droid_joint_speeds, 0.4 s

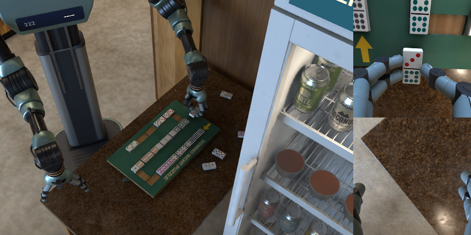R joints 33 -14 57 -12 -91 -82, 580 -107 110, 0 0 -100, 0 100 0, 126, tips 0 -75 146, 12 74 147, -12 74 147. L joints -17 46 93 46 -75 32, 333 477 54, -1 -1 -100, -87 -50 1, 21, tips 0 19 145, 12 -19 147, -12 -19 147. Torso joints 823. Base. Camera 1368 40 1398, -59 20 -78, 32 95 0

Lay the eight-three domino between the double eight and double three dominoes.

[0.00, 0.00, 0.00, 0.00, 0.00, 0.00, 0.00, 0.000, 0.000, 0.000, 0.000, 0.000, 0.000, 0.000, 0.000, 0.000, -0.01, -0.15, 0.17, -0.18, -0.13, -1.49, 0.95, 0.000, 0.000, 0.000, 0.000, 0.000, 0.000, 0.000, 0.000, 0.000, 0.000, 0.000, 0.000, 0.000]
